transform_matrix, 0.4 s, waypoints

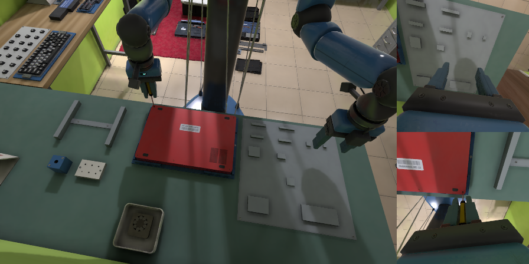R 346 -210 99, 0 0 -100, 25 -97 0, 18. L 473 337 136, 0 1 -100, 0 100 1, 63. Base. Camera 789 14 633, -51 -7 -86, -16 99 2
right matrix: 0.969 0.248 -0.002 0.346 0.248 -0.969 -0.001 -0.210 -0.002 0.000 -1.000 0.099; gripper: 0.018
left matrix: -1.000 0.002 0.004 0.473 0.002 1.000 0.005 0.337 -0.004 0.005 -1.000 0.136; gripper: 0.063
base: 0.000 0.000 0.000

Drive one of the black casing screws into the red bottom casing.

right matrix: 0.856 0.517 -0.001 0.345 0.517 -0.856 -0.001 -0.210 -0.002 0.000 -1.000 0.102; gripper: 0.000
left matrix: -1.000 -0.007 -0.001 0.473 -0.007 1.000 -0.001 0.336 0.001 -0.001 -1.000 0.136
